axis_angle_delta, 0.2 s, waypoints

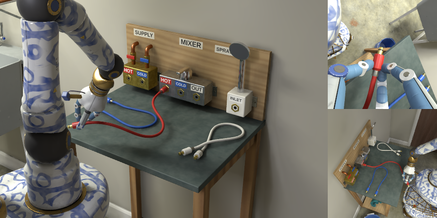R 300 166 91, -7 52 -85, 82 52 25, 8, tips 0 -26 145, 5 1 147, -4 1 147. Base. Camera -477 -827 763, 68 57 -46, 64 -77 -1

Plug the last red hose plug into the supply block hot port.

position: 1.9 0.9 2.2; rotation: -0.12 0.01 -0.99 9.6; gripper: 4.6; thumb: 0.0 3.5 -2.1; index: -4.1 -2.2 -4.9; middle: 4.2 -2.3 -5.0
base: 0.0 0.0 0.0
